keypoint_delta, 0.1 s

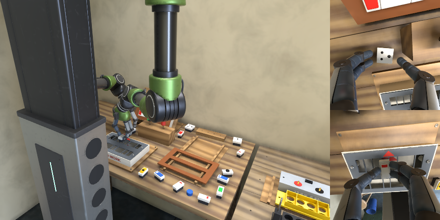R -185 595 1003, 0 100 0, 88 0 -48, 17, tips 0 -17 145, 12 17 146, -12 17 146. L -170 613 1166, 11 99 11, 70 0 -71, 54, tips 0 36 146, 12 -35 147, -12 -35 147. Base. Camera 676, 1 41 91, 100 -3 0

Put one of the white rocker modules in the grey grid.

R501509500513501493486501507t500511496i500490497m500490496 L500500500497500503503500497t500500499i500500500m500500500 B500500500
